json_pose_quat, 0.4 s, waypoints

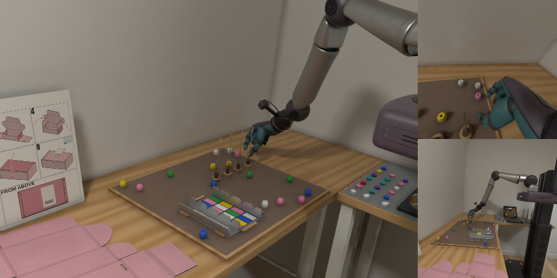R 661 -145 50, 21 36 -91, 86 -51 0, 23, tips 15 20 124, 15 74 125, 6 43 75, -10 40 66, -22 39 59. Base. Camera -160 971 593, 63 -69 -35, -71 -69 9
{"arm": {"position": [0.661, -0.145, 0.050], "rotation": [0.105, -0.849, -0.484, -0.184], "gripper": 0.023, "thumb": [0.015, 0.020, 0.124], "index": [0.015, 0.074, 0.125], "middle": [0.006, 0.043, 0.075], "ring": [-0.010, 0.040, 0.066], "little": [-0.022, 0.039, 0.059]}, "base": [0.000, 0.000, 0.000]}

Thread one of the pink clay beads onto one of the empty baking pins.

{"arm": {"position": [0.696, -0.135, 0.051], "rotation": [0.088, -0.908, -0.331, -0.243], "thumb": [0.015, 0.020, 0.125], "index": [0.015, 0.073, 0.126], "little": [-0.021, 0.039, 0.059]}}
